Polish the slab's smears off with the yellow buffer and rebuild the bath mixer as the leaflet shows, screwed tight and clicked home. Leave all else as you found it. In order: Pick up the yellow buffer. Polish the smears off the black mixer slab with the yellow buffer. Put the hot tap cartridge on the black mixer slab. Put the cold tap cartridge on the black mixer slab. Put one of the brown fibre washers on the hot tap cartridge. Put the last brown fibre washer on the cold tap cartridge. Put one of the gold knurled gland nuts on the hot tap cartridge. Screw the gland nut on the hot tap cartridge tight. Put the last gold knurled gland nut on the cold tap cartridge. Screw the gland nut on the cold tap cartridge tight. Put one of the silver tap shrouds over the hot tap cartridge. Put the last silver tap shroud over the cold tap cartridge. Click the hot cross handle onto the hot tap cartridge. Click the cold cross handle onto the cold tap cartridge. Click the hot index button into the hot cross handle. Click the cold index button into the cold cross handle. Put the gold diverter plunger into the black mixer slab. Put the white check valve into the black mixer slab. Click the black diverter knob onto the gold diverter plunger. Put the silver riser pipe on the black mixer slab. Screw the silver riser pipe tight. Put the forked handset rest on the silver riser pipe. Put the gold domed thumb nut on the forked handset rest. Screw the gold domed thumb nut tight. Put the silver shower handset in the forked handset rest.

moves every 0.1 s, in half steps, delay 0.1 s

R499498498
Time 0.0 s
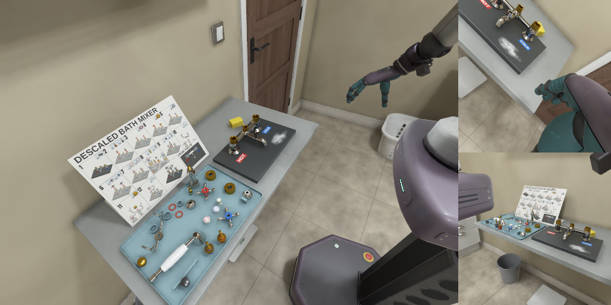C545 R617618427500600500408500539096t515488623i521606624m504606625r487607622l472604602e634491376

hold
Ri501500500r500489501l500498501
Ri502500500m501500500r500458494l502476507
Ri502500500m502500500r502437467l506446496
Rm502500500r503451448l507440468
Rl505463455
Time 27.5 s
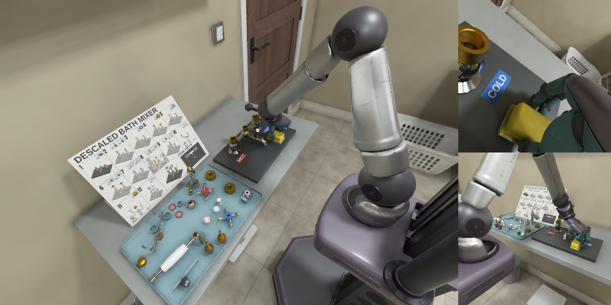C545 R536660435500600500557500582034t514521624i524569625m506569625r490543556l478541551e561540370

hold
hold
R505474504
R505446506500496500500
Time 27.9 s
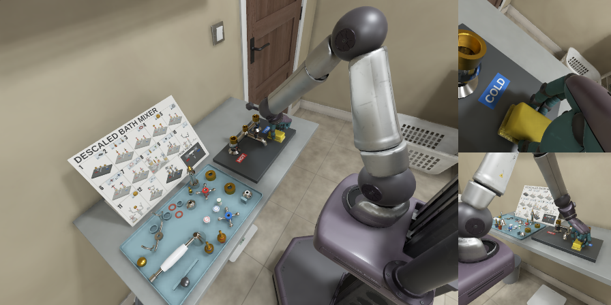C545 R537660436500600500557500582034t515521624i524569625m506570625r490543556l478541551e561540370

R505434509502476501500
R507440511500450500500
R509452515500432500500
R511456519500424500500
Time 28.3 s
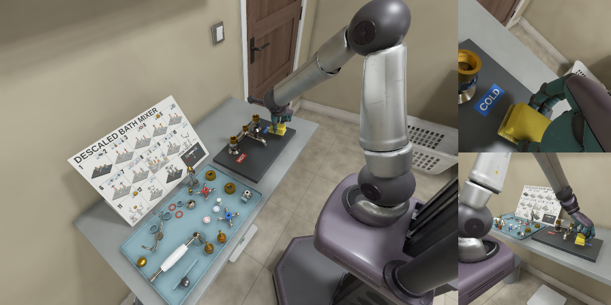C545 R538650438500600500543500590034t515521624i524569625m506570625r490543556l478541551e567536365

R512456520500422500500
R512456520500422500500e567484479
R511458519500426500500e571490490
R511462519502432501500e577496502
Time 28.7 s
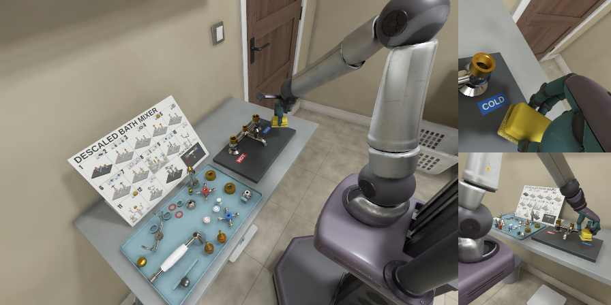C545 R539643441501600499499501600034t515521624i524569625m506570625r490543556l478541551e577532359

R509466517502438501500
R509470515502446501500
R509476512502458501500
R507484508
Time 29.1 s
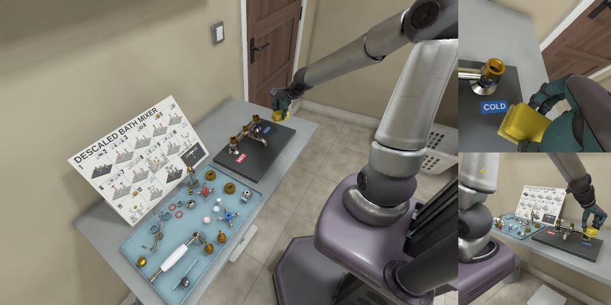C545 R540638444500600500464500593034t515521624i524569625m506570625r490543556l478541551e590532361

R503492502
hold
hold
hold
Rt506542483i497477492m500480492
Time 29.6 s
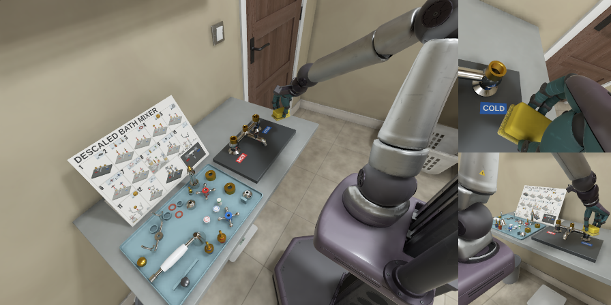C545 R541636445500600500458500591034t515521624i524569625m506570625r490543556l478541551e596532362

hold
hold
R502500497
hold
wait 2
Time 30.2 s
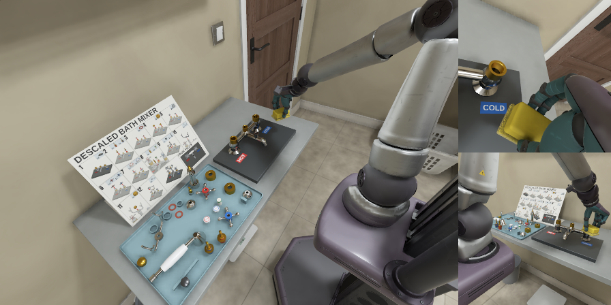C545 R541637445500600500458500591034t516521624i524569625m507569625r490543556l478541551e596532362

R476494512
R448490525
R411486543
R390486554
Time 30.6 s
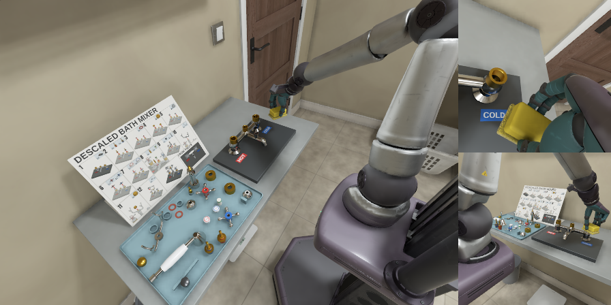C545 R536636447500600500458500591034t516521624i524569625m507569625r490543556l478541551e594533364

R377494561
R373506563
R372522560e422558584
R375538560
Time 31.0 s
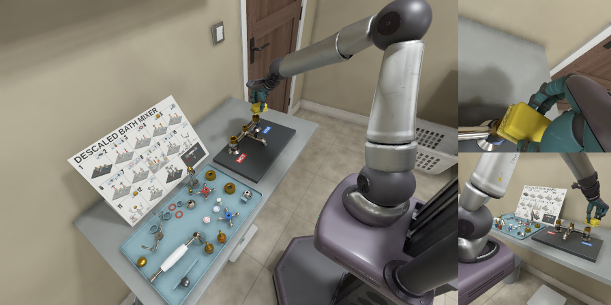C545 R515635458500600500458500591034t516521624i524569625m507569625r490543556l478541551e584539376

R383552556
R393566553502502501500
R417582539
R445594526
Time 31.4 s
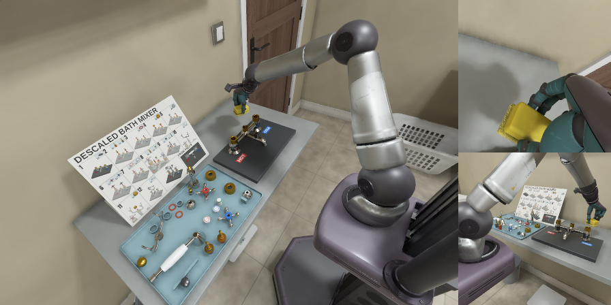C545 R495645467500600499458501591034t516521624i524569625m507569625r490543556l478541551e570551389

R473590512
R491576505e470540522
R500556500
R503542500500500500500
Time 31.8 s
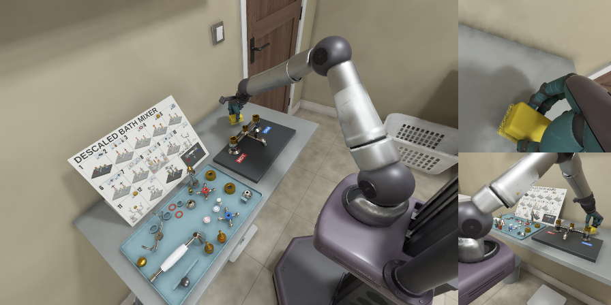C545 R490659470500600500458500591034t516521624i524569625m507569625r490543556l478541551e560560395

R503526500
R501518498
hold
hold
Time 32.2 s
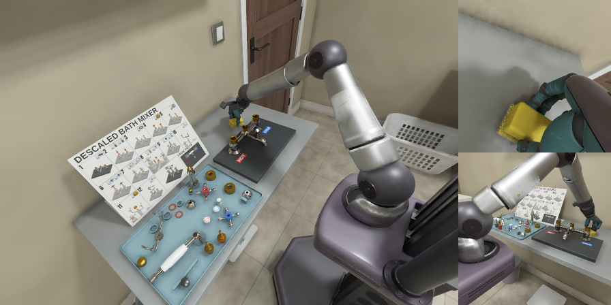C545 R490664470500600500458500591034t516521624i524569625m507569625r490543556l478541551e559563396

hold
Rt504533490i497483495m499485495
Rt501512498i499494499m500495499
Rt500499500i500501500m500501500
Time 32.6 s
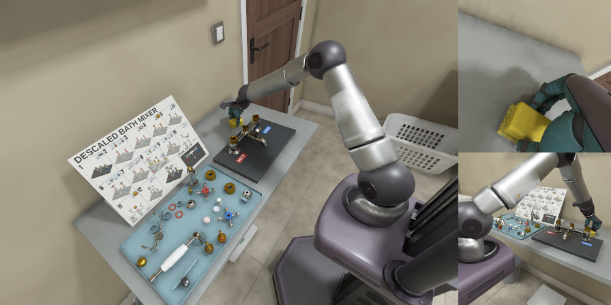C545 R490665470500600500458500591034t516520624i524569625m507570625r490543556l478541551e558563396

Rt500497500i501503500m500503500
Rt500496500i500505500m500505500
Rt500490500i500513500m500513500r500500503l500500503
Rt499492500i499510500m500510500r500499504l500499503
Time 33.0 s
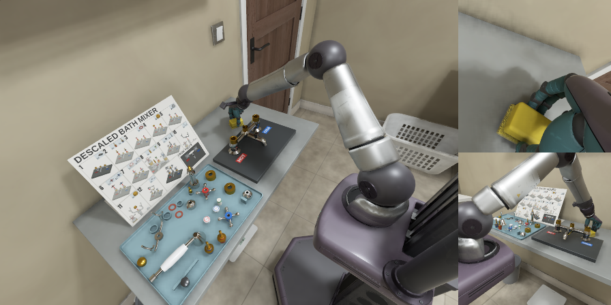C545 R490665470500600500458500591043t516516624i525574626m507574625r490543556l478541551e558563396

Rt499496500i499505500m500505500r500498507l501498506
Rt500501500r500499504l500499503
Rt500502500r500501503l500500503
Rr500500502l500500502
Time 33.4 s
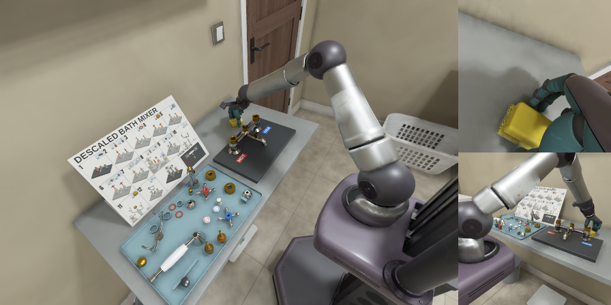C545 R490665470500600500458500591056t515511624i524582626m507582626r490542563l478540557e558563396

R501496498
Rr500500502
Rr500500502l501500501
Rr500499501
Rr500499501
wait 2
R501468498l500499501
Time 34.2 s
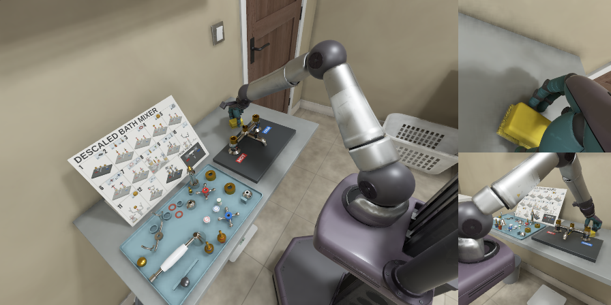C545 R490664470500600500458500591055t515512624i524582626m507582626r490540566l479540559e558563396

R501436496t500505500i500495500m499495500
R500398480
R500384454t500505500i500495500m500495500
R493400414t500504500i500496500m500496500
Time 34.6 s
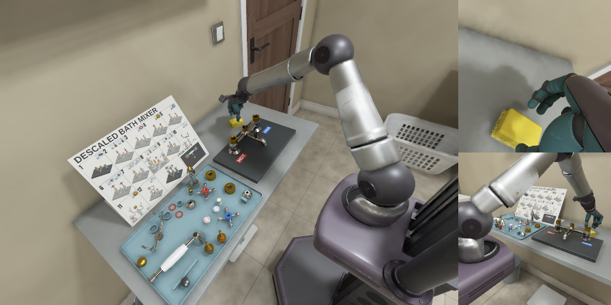C545 R490653468500600500458500591047t515516624i524577626m506577626r490540566l479539560e561559394

R492430380t499500500i500499500m500499500e511424420
R489458355t500510499i500494499m500495499r500500499l500501499e503428411
R491472349t500502500i500499500m500499500r499500500l500501500e501436407
R491476346t501513498i500493499m500493498r500500499l500500499e500444406
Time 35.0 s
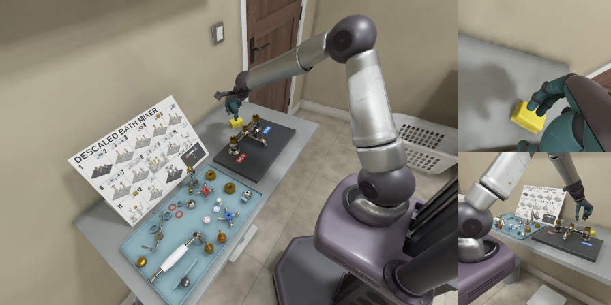C545 R488641449500600500458500591036t515522624i524572625m506573625r490540566l479539559e564546381

R491480346t500498500i500501500m500501500r500500501l500500501e503450408
R489480345i500502500e506456414
R491484346
R489486345l501500500
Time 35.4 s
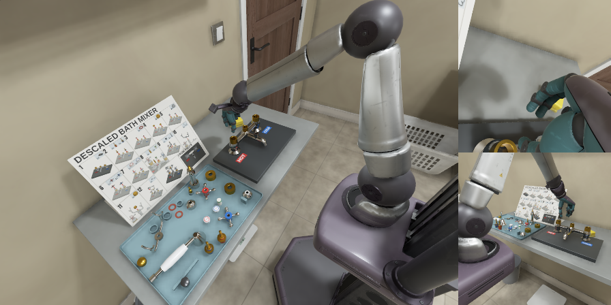C545 R486638423500600500458500591036t515522624i524573625m506573625r490540566l478539560e564536365

R492490344
R492492344
R491496346
R491498346
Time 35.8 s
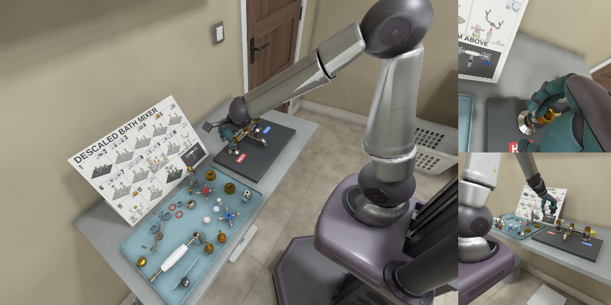C545 R484636396500600500458500591038t515521624i524573625m506574625r490540567l479539560e566532352

R491502346498498499500
R491504346
R491508346
R491510346e475506483
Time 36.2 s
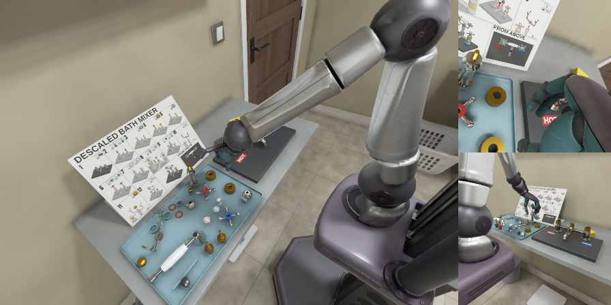C545 R482637370500600500458500591038t515521624i524573625m506574625r490540567l479539560e566530344

R491512346e464510487
R491514346
R491514346
R491514349
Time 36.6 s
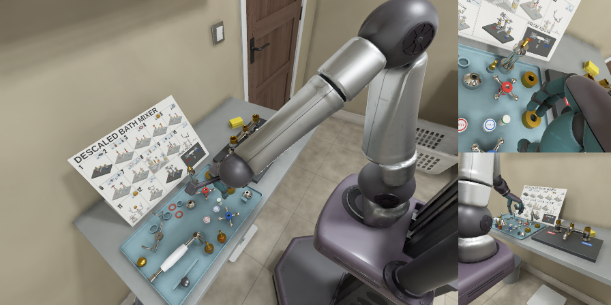C545 R480639344500600500458500591038t515521624i524573625m506574625r490540567l479539560e561531341

R492518357
R497532394
R499544436
R501538473
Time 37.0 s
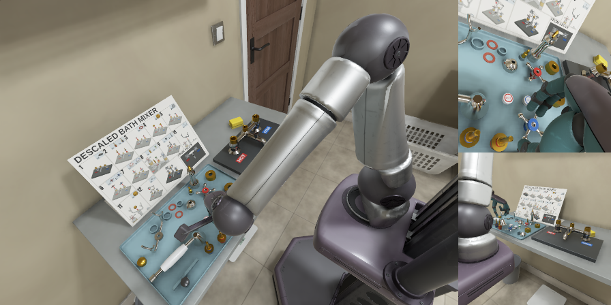C545 R479643321500600500458500591038t515521624i524573625m506574625r490540567l479539560e550535337

hold
hold
hold
hold
hold
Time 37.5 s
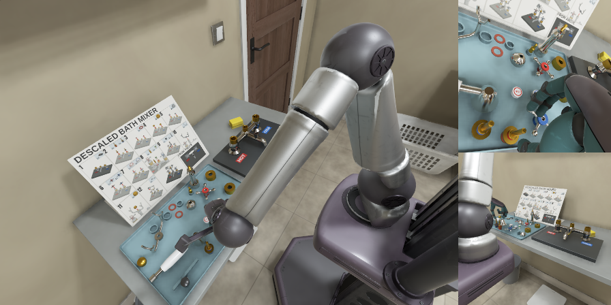C545 R478647319500600500458500591038t515521624i524573625m506574625r490540567l479539560e546537335

hold
R503498502
hold
hold
R503498502
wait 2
R506522499
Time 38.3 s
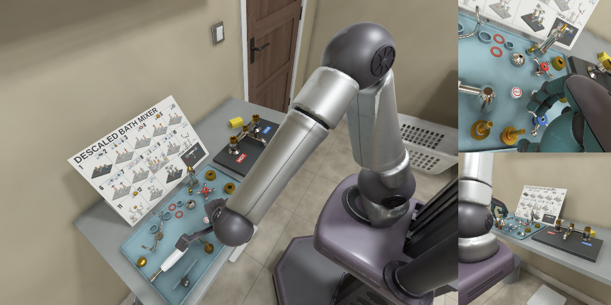C545 R479647320500600500458500591038t515521624i524573625m506574625r490540567l479539560e546537336

R508548496
R509572495e448530495
R507576498e444534494
R506564499e452530496
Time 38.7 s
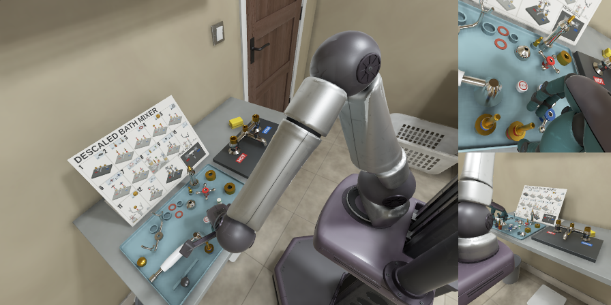C545 R479655319501600500458500591038t515521624i524573625m506574625r490540567l479539560e542539335

R503546500
R503524500
R502510501502498501500
hold
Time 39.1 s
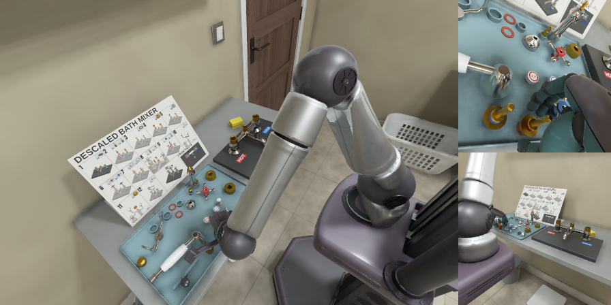C545 R479663319500600500458500591038t515521624i524573625m506574625r490540567l479539560e535543334

hold
hold
R504498498
Rt500504500i500496500m500496500
R502498497
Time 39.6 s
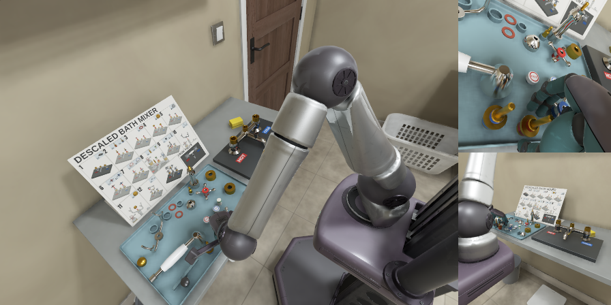C545 R479663319500600500457500590038t515521624i524573625m506573625r490540567l479539560e535544334

Rt500504500i500496500m500496500
Rt500503500i500496500m500496500
Rt500503500i500496500m500496500
Rt500503500i500496500m500496500
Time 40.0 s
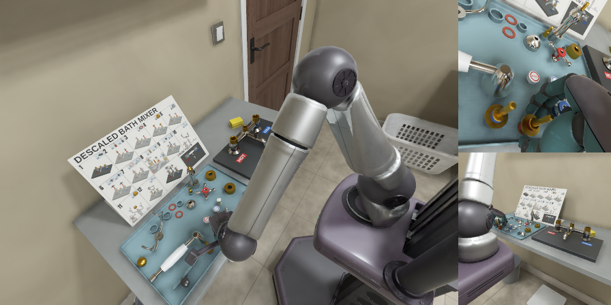C545 R479663319500600500457500590027t515526624i524568625m506568625r490540567l479539560e535544334

Rt500503500i500495500m500495500
Rt500499500i501500500m501500500
Rt500505499i500499499m500499499r500500499l500500499
Rt501512497i499497499m500496498r500500497l500500497
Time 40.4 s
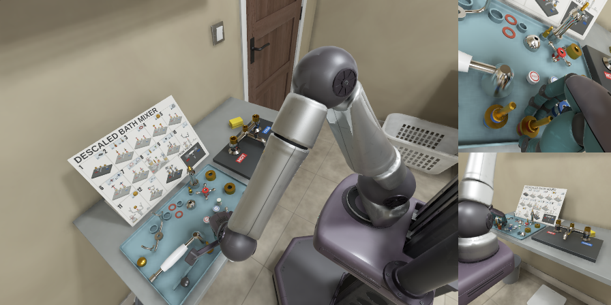C545 R479663319500600500457500590025t515525624i524565625m507566625r490540567l479539560e535544334

R503494502t501515496i499494498m499494498
R504470511r500500497l501500497
R505442526i499492498m500493498r500500497
R509430567r500500497l501501498
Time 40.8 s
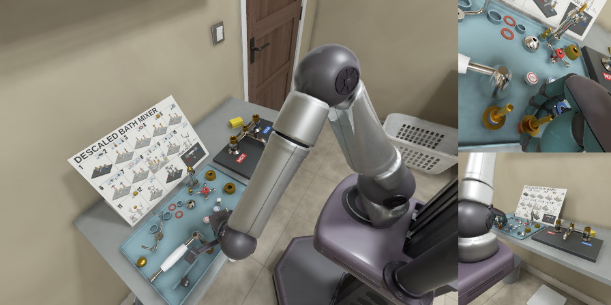C545 R479661320500600500457500590022t515528624i524565625m506566625r490540563l479539556e536543334

R513436611r500500497l500500498
R516446642i499493498r500500497l500500498
R517452655
R518454656r500501497l500501498
